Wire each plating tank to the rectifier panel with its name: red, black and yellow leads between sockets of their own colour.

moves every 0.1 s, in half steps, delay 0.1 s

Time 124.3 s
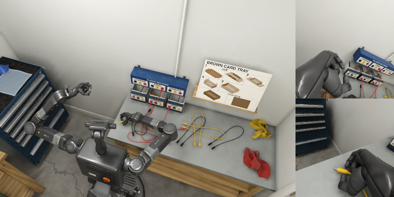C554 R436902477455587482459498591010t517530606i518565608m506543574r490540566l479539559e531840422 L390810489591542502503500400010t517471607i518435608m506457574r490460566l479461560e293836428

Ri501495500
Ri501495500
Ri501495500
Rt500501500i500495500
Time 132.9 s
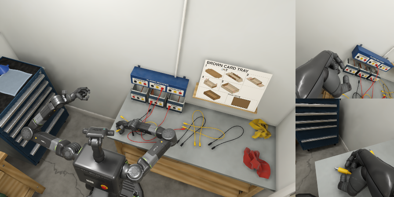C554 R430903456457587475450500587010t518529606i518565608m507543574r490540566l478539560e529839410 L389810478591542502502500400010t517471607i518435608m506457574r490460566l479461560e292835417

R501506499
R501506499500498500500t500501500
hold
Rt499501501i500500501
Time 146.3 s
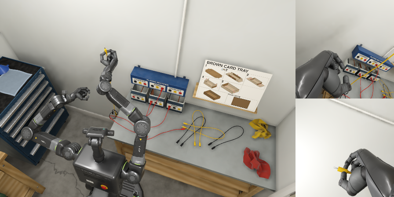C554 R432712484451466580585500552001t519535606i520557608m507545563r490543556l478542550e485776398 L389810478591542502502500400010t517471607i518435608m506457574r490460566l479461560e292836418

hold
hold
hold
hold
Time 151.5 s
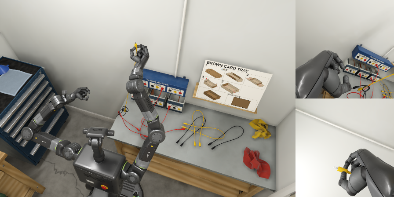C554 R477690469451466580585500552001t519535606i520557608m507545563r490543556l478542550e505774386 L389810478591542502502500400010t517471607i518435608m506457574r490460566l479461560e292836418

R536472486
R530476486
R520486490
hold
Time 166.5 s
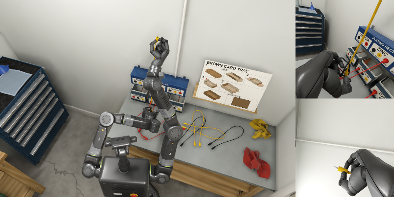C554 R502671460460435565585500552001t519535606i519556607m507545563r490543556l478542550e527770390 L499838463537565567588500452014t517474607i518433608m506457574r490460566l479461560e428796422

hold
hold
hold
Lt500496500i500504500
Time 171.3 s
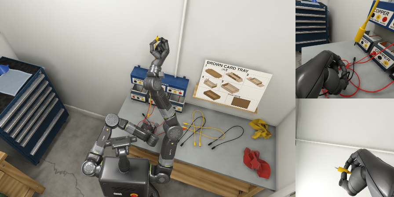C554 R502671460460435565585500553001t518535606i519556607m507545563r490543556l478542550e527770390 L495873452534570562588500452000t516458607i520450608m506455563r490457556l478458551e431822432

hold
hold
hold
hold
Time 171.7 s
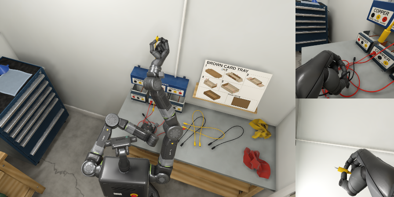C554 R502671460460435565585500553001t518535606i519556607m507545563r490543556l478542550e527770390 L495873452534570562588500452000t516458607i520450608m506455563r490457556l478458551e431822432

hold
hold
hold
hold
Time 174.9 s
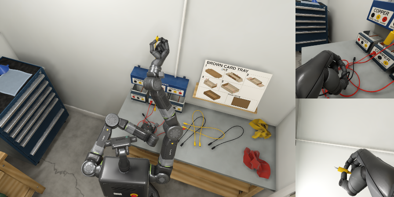C554 R502671460460435565585500553001t518535606i519556607m507545563r490543556l478542550e527770390 L495873452534570562588500452000t516458607i520450608m506455563r490457556l478458551e431822432

Ri504485490
hold
hold
hold
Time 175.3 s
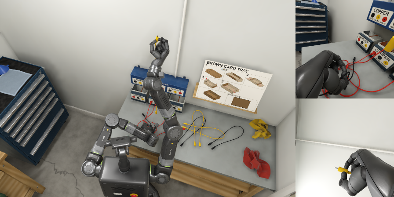C554 R502671460460435565585500553001t518535606i519556607m507545563r490543556l478542550e527770390 L495873452534570562588500452000t516458607i520450608m506455563r490457556l478458551e431822432

hold
hold
hold
hold
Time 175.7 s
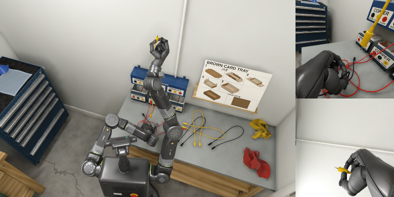C554 R502671460460435565585500553001t518535606i519556607m507545563r490543556l478542550e527770390 L495873452534570562588500452000t516458607i520450608m506455563r490457556l478458551e431822432

hold
hold
hold
hold
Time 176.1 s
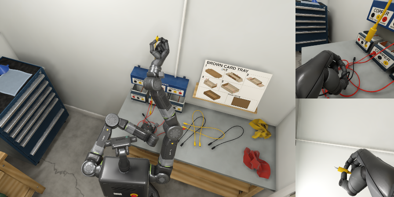C554 R502671460460435565585500553001t518535606i519556607m507545563r490543556l478542550e527770390 L495873452534570562588500452000t516458607i520450608m506455563r490457556l478458551e431822432

hold
hold
hold
hold
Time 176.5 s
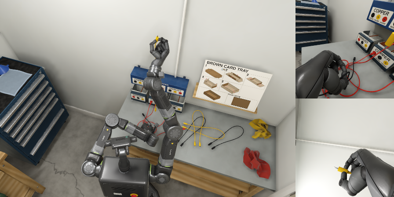C554 R502671460460435565585500553001t518535606i519556607m507545563r490543556l478542550e527770390 L495873452534570562588500452000t516458607i520450608m506455563r490457556l478458551e431822432

hold
hold
hold
hold
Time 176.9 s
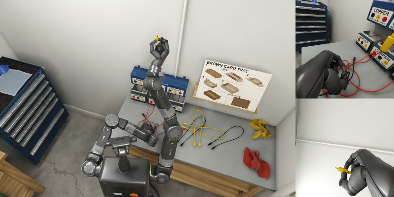C554 R502671460460435565585500553001t518535606i519556607m507545563r490543556l478542550e527770390 L495873452534570562588500452000t516458607i520450608m506455563r490457556l478458551e431822432

hold
hold
hold
hold
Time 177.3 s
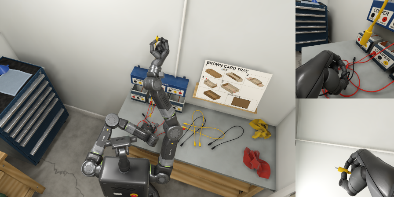C554 R502671460460435565585500553001t518535606i519556607m507545563r490543556l478542550e527770390 L495873452534570562588500452000t516458607i520450608m506455563r490457556l478458551e431822432

hold
hold
hold
hold
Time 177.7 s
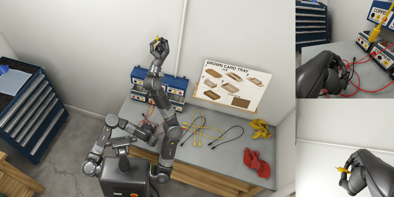C554 R502671460460435565585500553001t518535606i519556607m507545563r490543556l478542550e527770390 L495873452534570562588500452000t516458607i520450608m506455563r490457556l478458551e431822432

hold
hold
hold
hold
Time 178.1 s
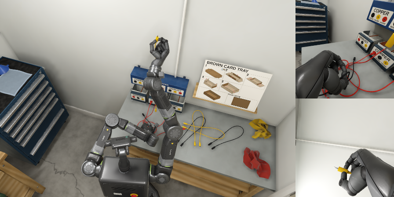C554 R502671460460435565585500553001t518535606i519556607m507545563r490543556l478542550e527770390 L495873452534570562588500452000t516458607i520450608m506455563r490457556l478458551e431822432

hold
hold
hold
hold
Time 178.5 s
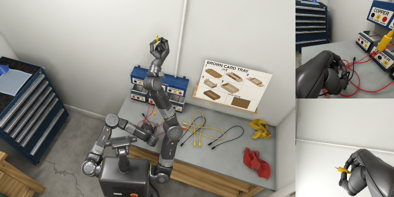C554 R502671460460435565585500553001t518535606i519556607m507545563r490543556l478542550e527770390 L495873452534570562588500452000t516458607i520450608m506455563r490457556l478458551e431822432

hold
hold
hold
hold
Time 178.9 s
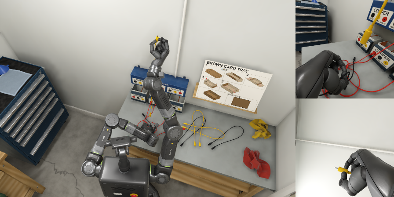C554 R502671460460435565585500553001t518535606i519556607m507545563r490543556l478542550e527770390 L495873452534570562588500452000t516458607i520450608m506455563r490457556l478458551e431822432

hold
hold
hold
hold
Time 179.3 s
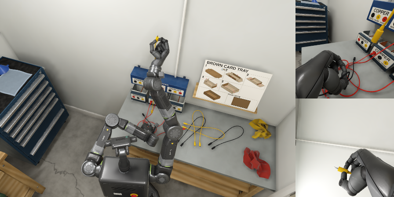C554 R502671460460435565585500553001t518535606i519556607m507545563r490543556l478542550e527770390 L495873452534570562588500452000t516458607i520450608m506455563r490457556l478458551e431822432

hold
hold
hold
hold
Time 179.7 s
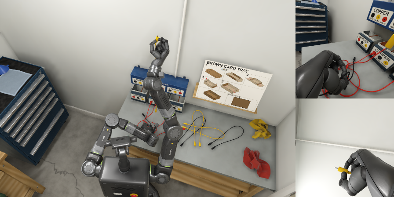C554 R502671460460435565585500553001t518535606i519556607m507545563r490543556l478542550e527770390 L495873452534570562588500452000t516458607i520450608m506455563r490457556l478458551e431822432

hold
hold
hold
hold
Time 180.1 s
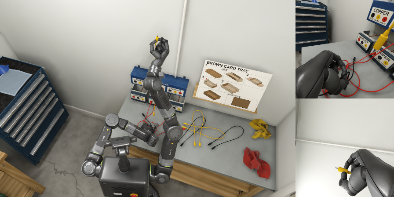C554 R502671460460435565585500553001t518535606i519556607m507545563r490543556l478542550e527770390 L495873452534570562588500452000t516458607i520450608m506455563r490457556l478458551e431822432

hold
hold
hold
hold
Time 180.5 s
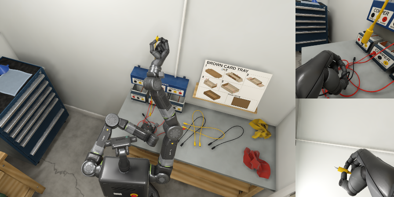C554 R502671460460435565585500553001t518535606i519556607m507545563r490543556l478542550e527770390 L495873452534570562588500452000t516458607i520450608m506455563r490457556l478458551e431822432

hold
hold
hold
hold
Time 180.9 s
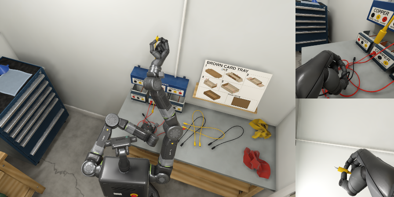C554 R502671460460435565585500553001t518535606i519556607m507545563r490543556l478542550e527770390 L495873452534570562588500452000t516458607i520450608m506455563r490457556l478458551e431822432

hold
hold
hold
hold
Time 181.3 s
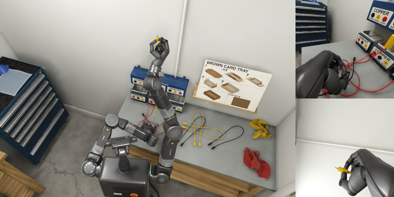C554 R502671460460435565585500553001t518535606i519556607m507545563r490543556l478542550e527770390 L495873452534570562588500452000t516458607i520450608m506455563r490457556l478458551e431822432

hold
hold
hold
hold
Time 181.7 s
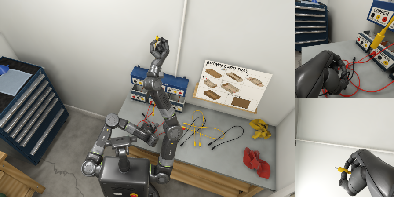C554 R502671460460435565585500553001t518535606i519556607m507545563r490543556l478542550e527770390 L495873452534570562588500452000t516458607i520450608m506455563r490457556l478458551e431822432

Rt502517490i503485491
hold
hold
hold
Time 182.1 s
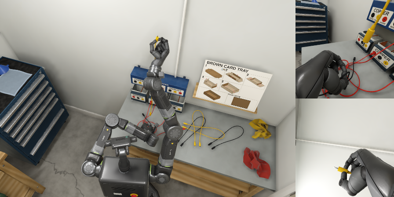C554 R502671460460435565585500553001t518535606i519556608m507545563r490543556l478542550e527770390 L495873452534570562588500452000t516458607i520450608m506455563r490457556l478458551e431822432

hold
hold
hold
hold
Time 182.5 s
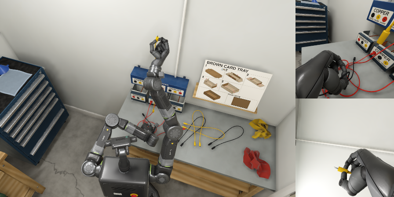C554 R502671460460435565585500553001t518535606i519556608m507545563r490543556l478542550e527770390 L495873452534570562588500452000t516458607i520450608m506455563r490457556l478458551e431822432

hold
hold
hold
hold
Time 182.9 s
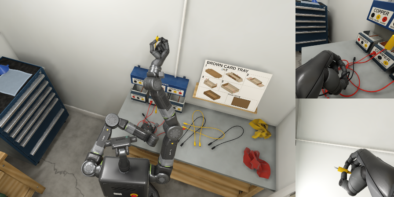C554 R502671460460435565585500553001t518535606i519556608m507545563r490543556l478542550e527770390 L495873452534570562588500452000t516458607i520450608m506455563r490457556l478458551e431822432

hold
hold
hold
hold
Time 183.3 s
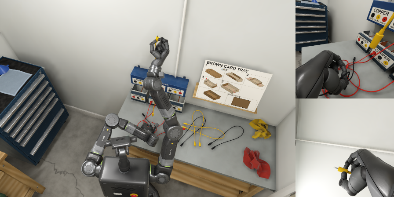C554 R502671460460435565585500553001t518535606i519556608m507545563r490543556l478542550e527770390 L495873452534570562588500452000t516458607i520450608m506455563r490457556l478458551e431822432

hold
hold
hold
hold
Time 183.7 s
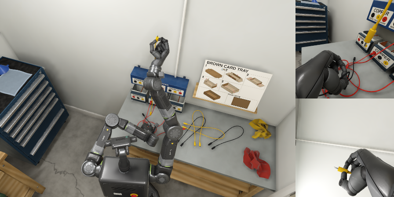C554 R502671460460435565585500553001t518535606i519556608m507545563r490543556l478542550e527770390 L495873452534570562588500452000t516458607i520450608m506455563r490457556l478458551e431822432

hold
hold
hold
hold
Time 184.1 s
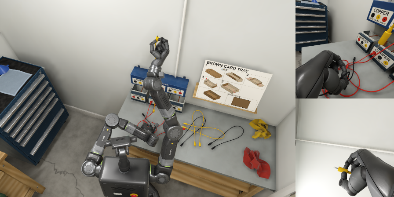C554 R502671460460435565585500553001t518535606i519556608m507545563r490543556l478542550e527770390 L495873452534570562588500452000t516458607i520450608m506455563r490457556l478458551e431822432

hold
hold
hold
hold
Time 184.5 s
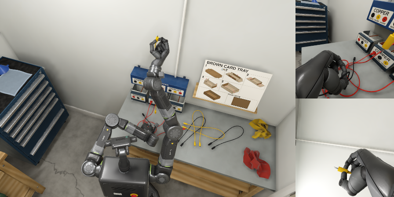C554 R502671460460435565585500553001t518535606i519556608m507545563r490543556l478542550e527770390 L495873452534570562588500452000t516458607i520450608m506455563r490457556l478458551e431822432

hold
hold
hold
hold
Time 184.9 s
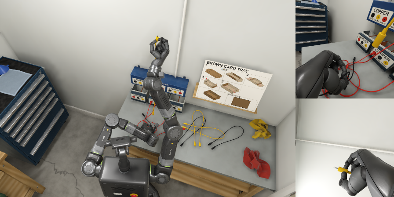C554 R502671460460435565585500553001t518535606i519556608m507545563r490543556l478542550e527770390 L495873452534570562588500452000t516458607i520450608m506455563r490457556l478458551e431822432

hold
hold
hold
hold
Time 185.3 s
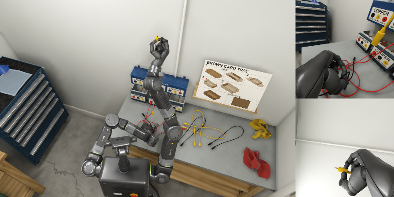C554 R502671460460435565585500553001t518535606i519556608m507545563r490543556l478542550e527770390 L495873452534570562588500452000t516458607i520450608m506455563r490457556l478458551e431822432

hold
hold
hold
hold
hold
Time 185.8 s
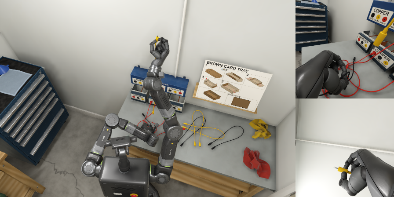C554 R502671460460435565585500553001t518535606i519556608m507545563r490543556l478542550e527770390 L495873452534570562588500452000t516458607i520450608m506455563r490457556l478458551e431822432

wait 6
L487490501500502500500
L474484504500506500500
L454472509500510500500
L438466512500514500500
L428460516500514500500e408458508
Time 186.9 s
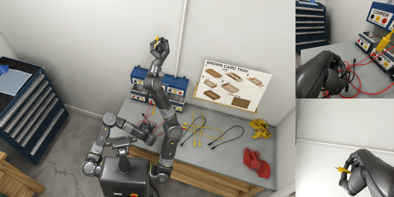C554 R503671460460435565585500553001t518535606i519556608m507545563r490543556l478542550e527770390 L491870453536570561586500449000t516458607i520450608m506455563r490457556l478458551e425820433

L425460521499514501500e401438495
L425464530499514501500e402424481
L428472540499512501500e406444479
L434480549497508503500e412472485
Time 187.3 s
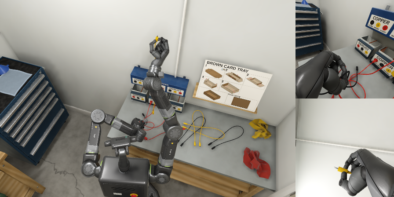C554 R502671460460435565585500553001t518535606i519556608m507545563r490543556l478542550e527770390 L477863457542571557581500441000t516458607i520450608m506455563r490457556l478458551e407809433

L439488558497504503500
L443492565497502503500
L447498569
L451502568497500503500
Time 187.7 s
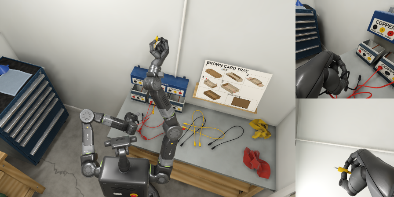C554 R502671460460435565585500553001t518535606i519556608m507545563r490543556l478542550e526770390 L465861468543573554578500438000t516458607i520450608m506455563r490457556l478458551e391806431

L452506567497500503500e452526500
L459516556496500504500e463532504
L465528545496500504500e474528504
L476538530496500504500
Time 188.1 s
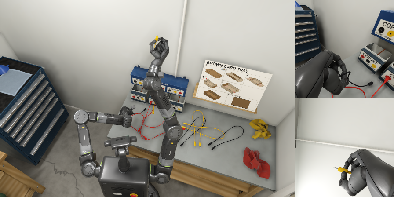C554 R502671460460435565585500552001t518535606i519556608m507545563r490543556l478542550e527770390 L456862482542575552578500438000t516458607i520450608m506455563r490457556l478458551e381810431

L483540520496500504500
L488544508494500505500
L492546500493498507500
L493544490491498508500
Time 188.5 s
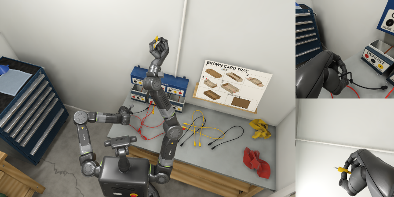C554 R502671460460435565585500553001t518535606i519556608m507545563r490543556l478542550e527770390 L452871486539578549578500437000t516458607i520450608m506455563r490457556l478458551e379814432

L494544481490500509500
L494542473487500509500
L495542470487500509500
L496540469485500511500
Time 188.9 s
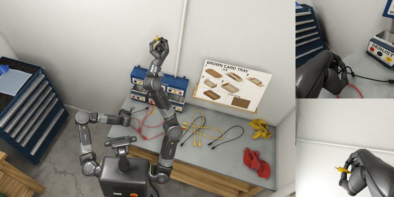C554 R502671460460435565585500553001t518535606i519556608m507545563r490543556l478542550e527770390 L450880483534583544578500438000t516458607i520450608m506455563r490457556l478458551e381818433

L496538469487500512500
L496536466488500511500
L495534464488500511500
L495532464487500509500
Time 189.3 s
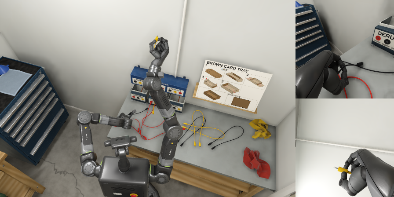C554 R502671460460435565585500553001t518535606i519556608m507545563r490543556l478542550e527770390 L449888477528589536578500438000t516458607i520450608m506455563r490457556l478458551e383820435

L495530464485500511500
L496530463485500511500
L496528463488500511500
L498524467490500509500
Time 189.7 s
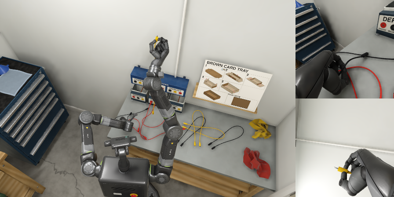C554 R502671460460435565585500553001t518535606i519556608m507545563r490543556l478542550e527770390 L448895470522594528578500438000t516458607i520450608m506455563r490457556l478458551e386822436

L497518476491500508500
L498510486
Rt503517490i503485490 L499504493
hold
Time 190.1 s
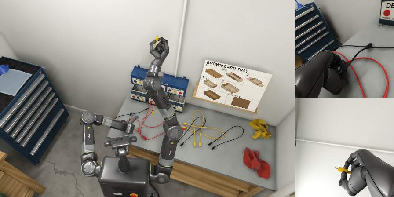C554 R502671460460435565585500553001t518535606i519556608m507545563r490543556l478542550e527770390 L447899465517596522578501438000t516458607i520450608m506455563r490457556l478458551e388823436

hold
hold
hold
hold
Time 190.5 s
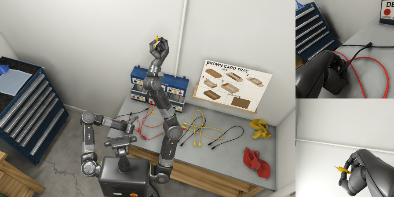C554 R502671460460435565585500553001t519535606i519556608m507545563r490543556l478542550e527770390 L447900465517596522578500438000t516458607i520450608m506455563r490457556l478458551e388824436

L501498499
hold
L501498499
hold
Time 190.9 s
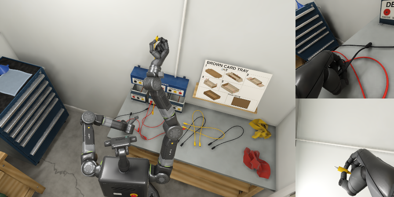C554 R502671460460435565585500553001t519535606i519556608m507545563r490543556l478542550e527770390 L448900465517596522578500438000t516458607i520450608m506455563r490457556l478458551e388824437

hold
hold
hold
hold
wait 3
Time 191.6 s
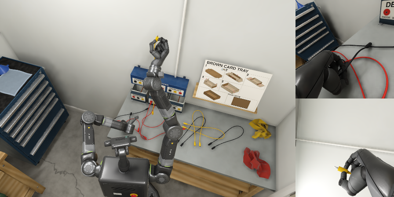C554 R502671460460435565585500553001t519535606i519556608m507545563r490543556l478542550e527770390 L448900465517596522578500438000t516458607i520450608m506455563r490457556l478458551e388824437

hold
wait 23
Rt501516491
hold
hold
